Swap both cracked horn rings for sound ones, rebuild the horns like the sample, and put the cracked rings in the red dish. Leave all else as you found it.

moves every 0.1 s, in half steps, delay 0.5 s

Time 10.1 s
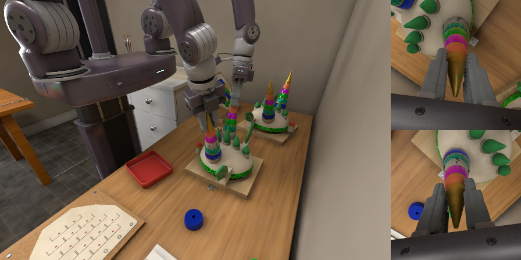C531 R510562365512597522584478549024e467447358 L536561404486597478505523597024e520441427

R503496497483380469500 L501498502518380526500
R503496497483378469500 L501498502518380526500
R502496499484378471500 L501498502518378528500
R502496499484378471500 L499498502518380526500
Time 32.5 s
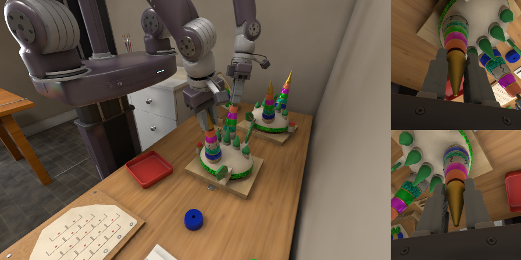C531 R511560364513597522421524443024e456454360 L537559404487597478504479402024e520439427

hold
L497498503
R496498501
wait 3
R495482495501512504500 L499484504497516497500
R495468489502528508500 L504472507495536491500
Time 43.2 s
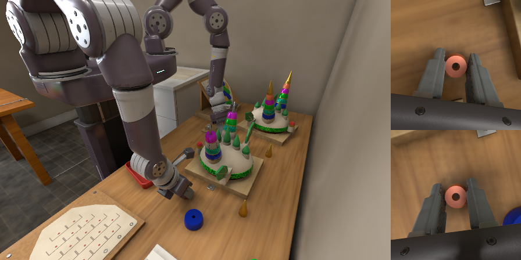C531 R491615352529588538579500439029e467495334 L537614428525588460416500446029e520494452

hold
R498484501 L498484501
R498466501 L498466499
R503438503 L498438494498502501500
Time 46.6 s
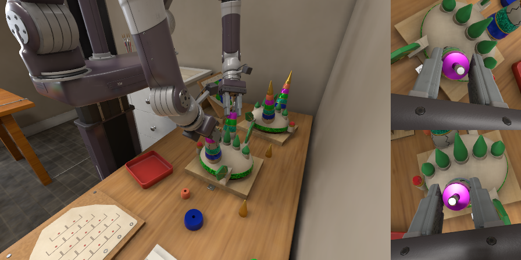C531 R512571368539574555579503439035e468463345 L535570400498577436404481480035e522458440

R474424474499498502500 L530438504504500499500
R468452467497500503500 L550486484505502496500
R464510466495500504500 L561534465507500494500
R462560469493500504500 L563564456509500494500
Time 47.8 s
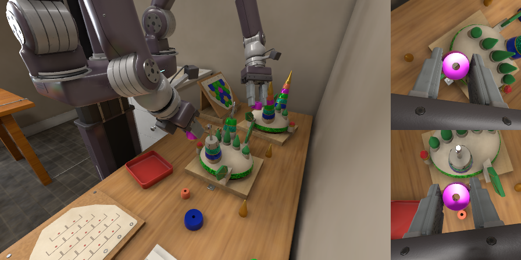C531 R498562354536579550579502439035e457451339 L557561395502582443403488480035e524452435

R459590472489502505500 L548584464507498494500
R462588475489502505500 L534586474505498495500
R470584481 L519588486503498495500
R482578488494500502500 L509586495
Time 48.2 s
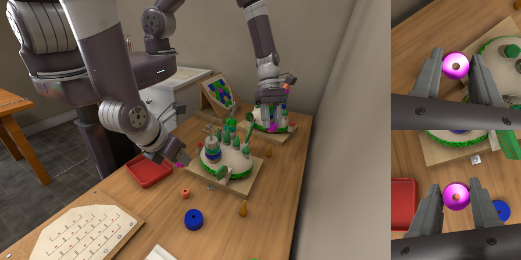C531 R489580349533583545579501439035e458464332 L569578385506586449402494479035e532468426

R493562496 L502574499
R498542499 L501558502499500498500
R500526500 L499536502
R500516500 L497520503
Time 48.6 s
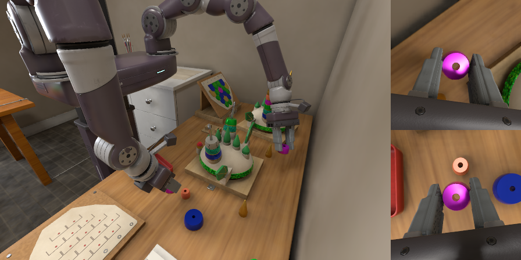C531 R481600343530587539579500439035e457480326 L579595377508588453402498479035e538487420

L498506501
R498502501500500500514 L498502501500500500514
hold
hold
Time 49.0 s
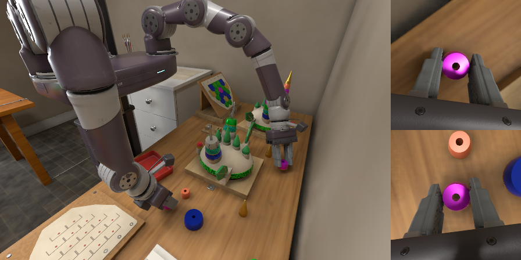C531 R479613342529588537579500439035e457493325 L581611376510588454402500479035e538503419

hold
hold
hold
hold
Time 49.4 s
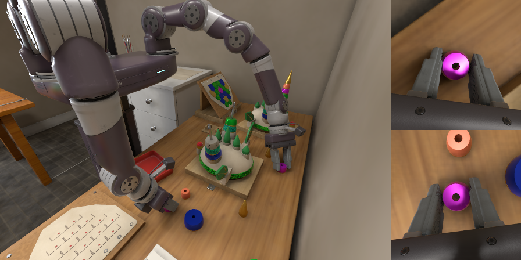C531 R479615341529588537579500439035e457495324 L581614376510588454402500479048e538507419

R498490501 L498482501
R499478502 L498462501
R501460504 L497430503
R504444505 L491406505
R511430511503500497500 L479392514496500501500
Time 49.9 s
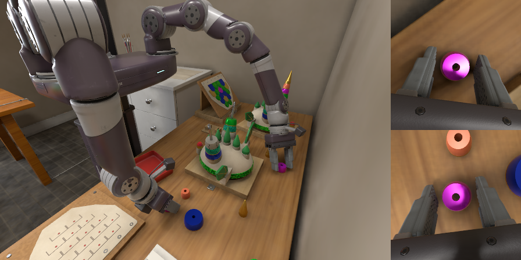C531 R479616341529588537579500439049e457495324 L581614376510588454402500479049e538507419

R522424521505500496500 L463396525495500504506
R535426528509500495500 L446406538493500506500
R540432533511498495506 L435416545492502508500
R544434534511498495500 L428420549490502509500
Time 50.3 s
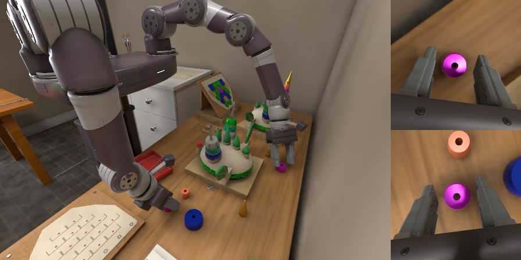C531 R479611342529588537579500439049e457491325 L581607376510588454402500478049e538499419

R545434535511500493500 L426420547488500509500
R545434535511500493500 L426420547488500509500
R545434535512500492500 L426420547489502507500
R545432535512498492500 L426420549489502507500
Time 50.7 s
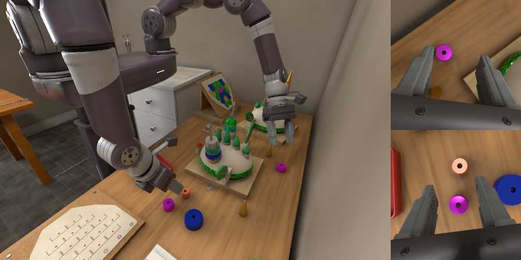C531 R484597345531587540579500439049e458478329 L574586381509587451403498478055e535477423

R545434535512498492500 L426424547490502509500
R545438535511500493500 L423434546490502509500
R545448537511500493500 L422454540490502509500
R542478540509500495500 L439506519492500508500
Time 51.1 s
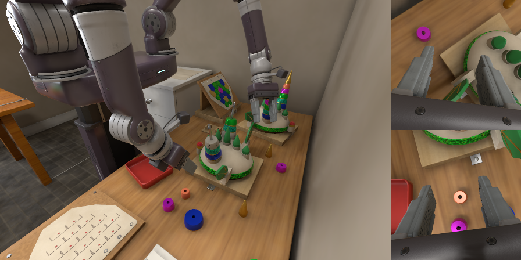C531 R493584352534582545579501439055e461468334 L560569391505583445403491478055e527460432

R538512539507500496500 L462558496
R530536533 L477586484499502502500
R521544525 L485586481
R511536518 L485574483
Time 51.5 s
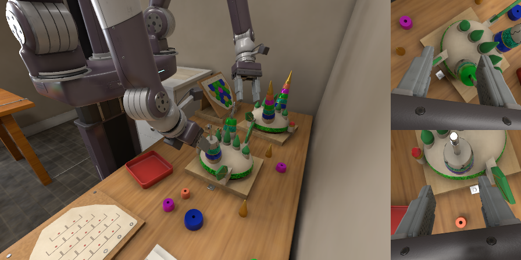C531 R503570359538577552579502439055e462460340 L546554401502579439403486479055e516445441

R503524512 L487556489e525552485
R499514504 L490536492
R499510502 L495520495
hold
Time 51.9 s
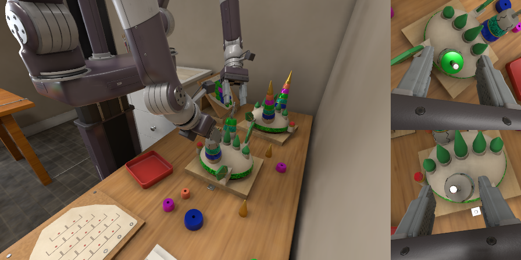C531 R511571367539574555579503439055e467463344 L537562402499577436404482480055e518452442

hold
hold
R496498499500500500460 L498498501500500500460
R498498499500500500460 L498500501500500500460
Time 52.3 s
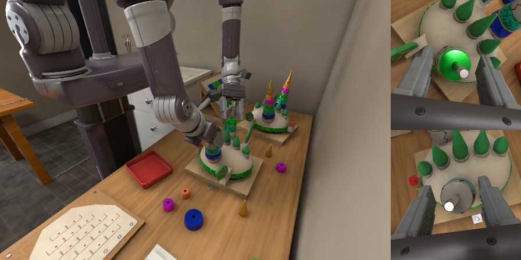C531 R513577370540574555579503439055e470468345 L535575399498576436404481481055e523463439

R498498501500500500460 L498500501500500500460
R498500501500500500490 L498498501500500500490
R498500501500500500490 L498498499500500500490
R498498501500500500490 L498498499500500500490
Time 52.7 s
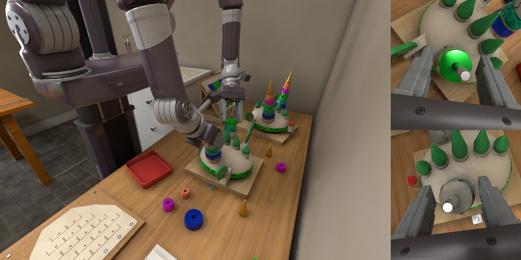C531 R513577370540574555579503439055e470469345 L534576399498577436404482481055e524464439

hold
hold
hold
hold
hold
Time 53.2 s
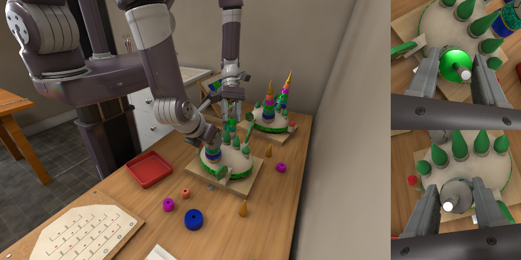C531 R513577370540574555579503439042e470469345 L534576399498577436404481481041e524464439

R495484497 L501484504
R494466491 L504466507
R490440486 L506436515
R485418483 L510412520
R482402480 L513396524
R483402476 L514398519
R495432458497498503500 L522424504502500499500
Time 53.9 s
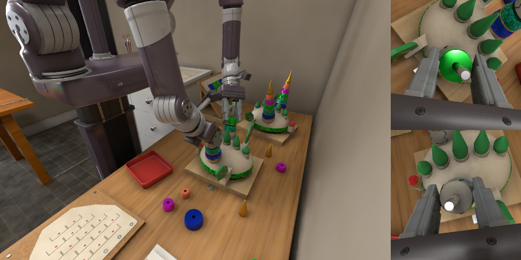C531 R513575369540574555579503439042e470468345 L535574400498577436404481481041e524463439

R508472440493498506500 L533460483505500496500
R524520427489500507500 L541514460507500496500
R533554423488500508500 L545556444507500496500
R535568422488500508500 L541578437509500494500
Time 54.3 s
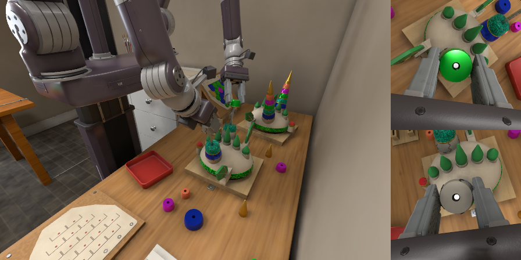C531 R511558365540574554579502439042e463454345 L537556404499577436404482480041e518448443

R533570423488502508500 L541580437508500492500
R531570425485502506500 L537578438508498492500
R529570426485502506500 L538578440509498494500
R530572428487502506500 L539578439509498494500
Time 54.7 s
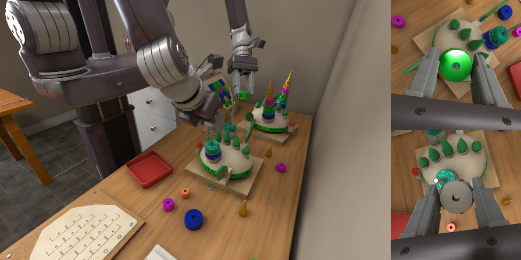C531 R513556353537578551580502439042e461449342 L544552399500579439403484480041e515442441

R530578434487500506500 L541578437509500494500
R522582451491500505500 L541578437508500492500
R514584467492502502500 L539580439508498492500
R506584484 L539578439508498492500
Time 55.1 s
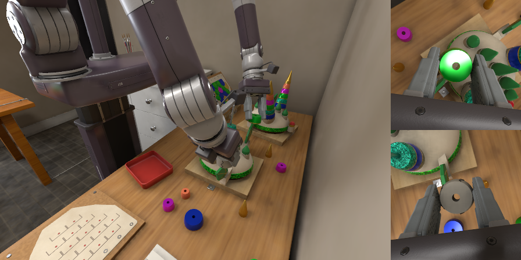C531 R521571337532584544579502439042e469462333 L553569385503583444403489479041e524456430

R501584496 L538578442508500492500
R498586501 L531582452507500494500
R499584502 L522582467
R499568502 L510570485
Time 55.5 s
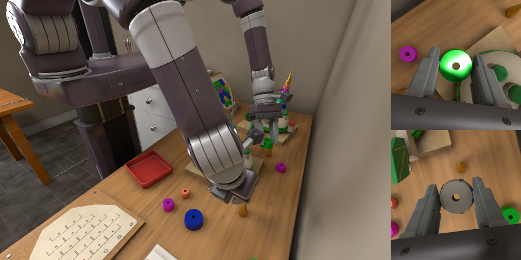C531 R526587325528588539580501439042e475478326 L562586372506586449402494479041e529472418

R499550502 L503556497
R499532502 L499536502
R499518502 L497520505
R499508502 L497508503
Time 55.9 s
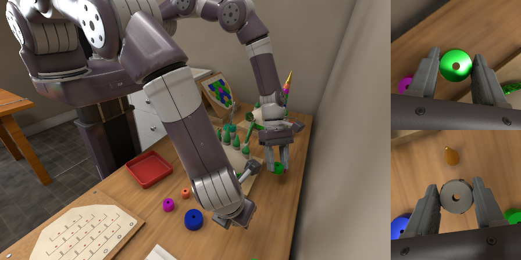C531 R526605323528588537579500439042e477494324 L569603361509588454402499479041e532491408

R499502502500500500513 L499502502501500498514
hold
L498498501500500500500
hold
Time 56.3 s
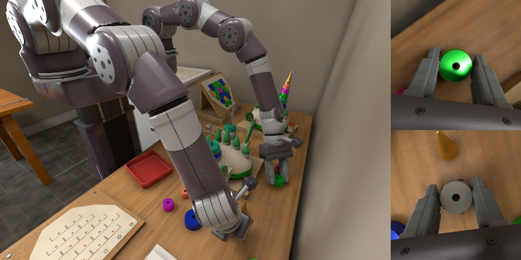C531 R526615323529588537579500439042e477506324 L570613359510588454402499479041e532504407

L497498503
hold
hold
hold
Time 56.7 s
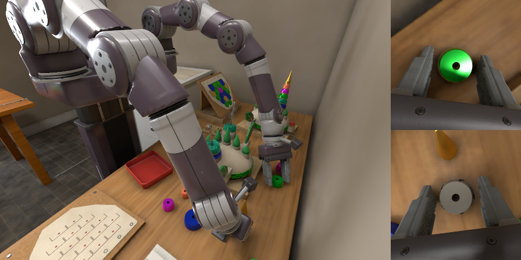C531 R526616323529588537579500439055e477507325 L570614359511588454402501479055e532505407

R498492501 L498482501
R498482501 L497462503
R498468501 L492434510498500501500
R497456503 L484414523497500503500
R499442502 L471406539495500504500
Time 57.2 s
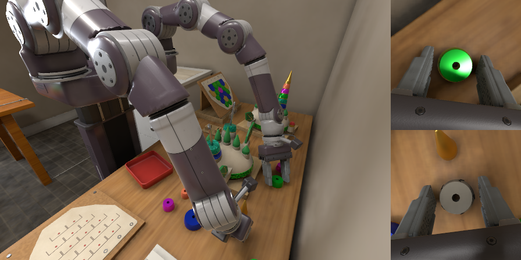C531 R526616323529588537579500439055e477507325 L570614360510588454402500479055e532505407

R497434505 L459410555493500506507
R496428507 L453416563491500506500
R493428512500498500513 L451418565491500506500
R490430517 L451420565491500506500
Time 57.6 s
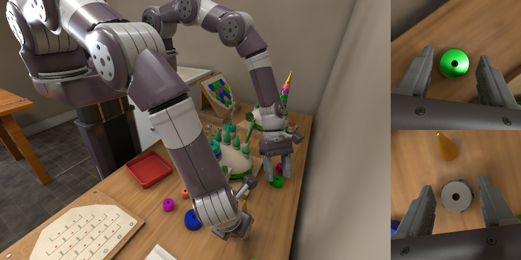C531 R526613323529588537579500439055e477504324 L570607360510588454402500478055e532498408

R487434522 L452420567492502508500
R485436529 L452420567490502509500
R482438534 L453420565489502507500
R481438536 L453420565491500506500
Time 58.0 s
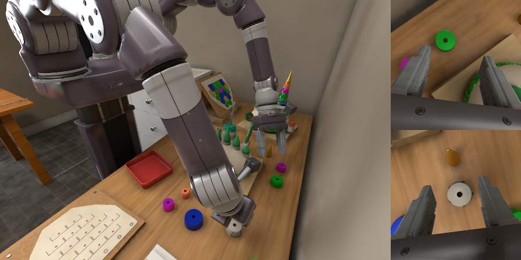C531 R526600324529588537579500439055e477491325 L563589370508586450403496478062e529478415

R482438534 L451420565492500508500
R482438534 L451422565490502509500
R482440534 L450434561489502507500
R481440536 L454482544493502506500
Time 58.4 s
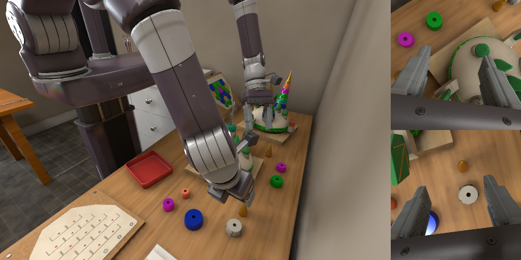C531 R524586328529588537579499439068e475477328 L554572384505583444403491478062e524461427

R483440536 L460534519495502505500
R482440534 L470568498
R484440533 L481582484
R482438534 L485586481
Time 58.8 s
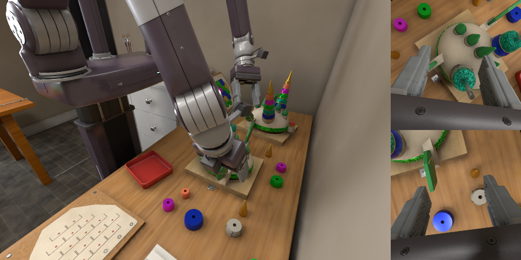C531 R521573335529588537579499439068e472464333 L545556398501579439403485479062e517447439

R480440532 L485582481
R483446529 L486568485
R486456525 L489552489
R490470517 L492536494
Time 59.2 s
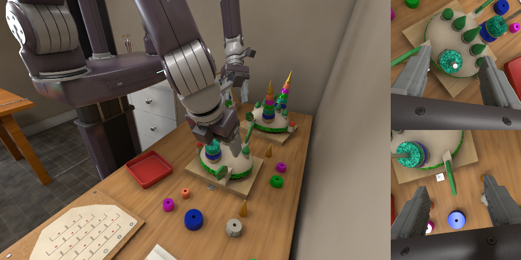C531 R517561342529588536579499439068e467452340 L537559403498576435404481481062e518450443

R492482510 L495520497
R495490505 L498506499
hold
hold
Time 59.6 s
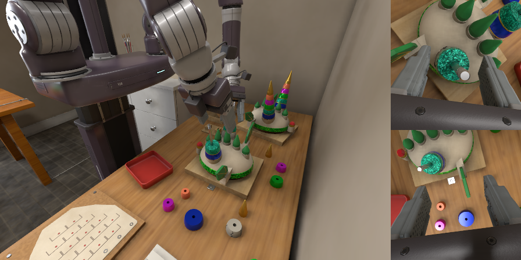C531 R514549348529588536579499439068e460442346 L534576399497576435404481481062e523464439

hold
L498500501500498500460
L498500501500498500460
L498498499500500500460
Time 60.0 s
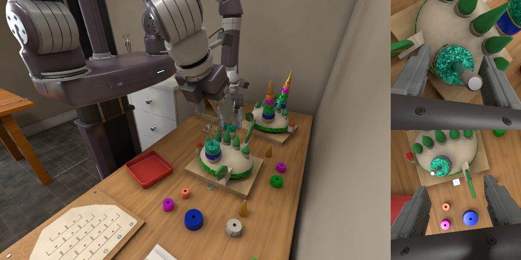C531 R513545351529588537579500439068e458438348 L533582398498576435404481481062e524469438

L498498499500502500490
L498498499500500500490
L498498501500500500490
hold
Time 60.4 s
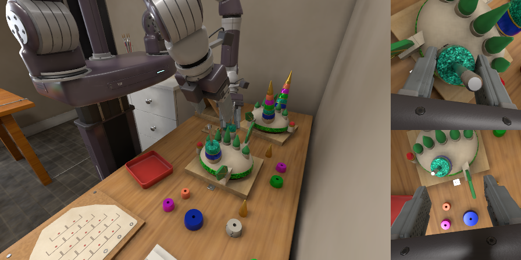C531 R513545351529588537579500439068e458438348 L534582398499576435404481480047e524469438

hold
hold
hold
R502500506 L501484502
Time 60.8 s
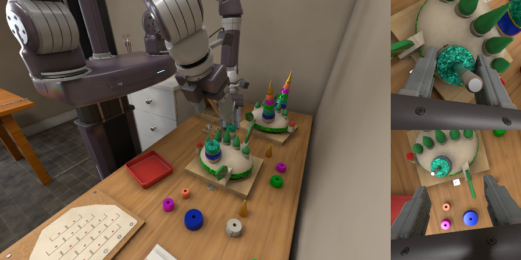C531 R513545351529588537579500439068e458438348 L534582398498577436404481480047e524469438

R504504515498500501500 L502466508
R508508531497500503500 L506438515
R513512546495500504500 L510414520
R518514559493500504500 L512400522
R522516566493500504500 L513396524
R523518568493500504500 L515394525
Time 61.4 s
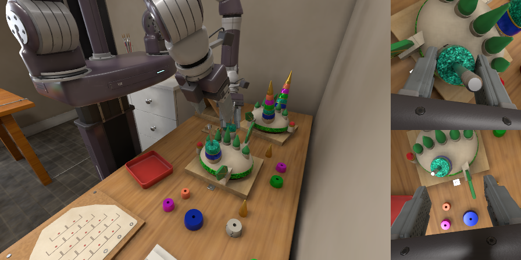C531 R513545351529588537579500439068e458438348 L534581398498576436404481481047e524469438

R523518568491500505500 L514404529500500500500
R523518568491500505500 L518448549505500496500
R525518568493500504500 L524498572511502493500
R525518570493502506500 L526540586514502492500
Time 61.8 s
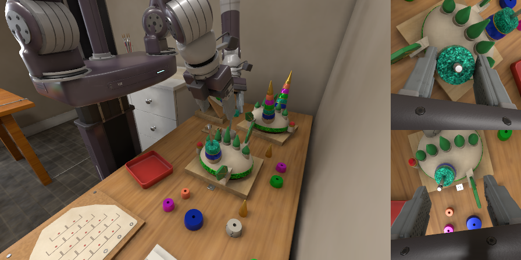C531 R516547360526591534579500439068e461439353 L536565402499577436404482480047e519454442

R525518570493502506500 L524560589516500491500
R523518568493500504500 L522570587518498489500
R522520566491500505500 L521570585518500489500
R519526563493500504500 L520572582518500491500
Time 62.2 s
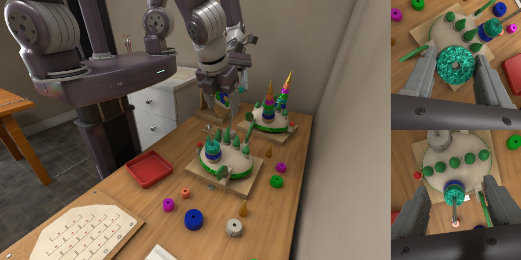C531 R522552374523593527580499439068e468441362 L539548409500578437404483480047e511440447

R520534557493500504500 L519576578514500492500
R516550543 L518584568511498493500
R512562530496500501500 L516590560507498496500
R506562515 L514590552505500496500
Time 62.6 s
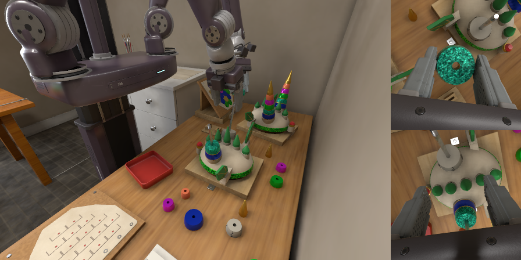C531 R528556389519596522579499439068e474445372 L545558427505583445403491479047e517446456

R502554506 L512584544
R498540501 L507566533
R498524499 L503542520
R498510499 L501520510
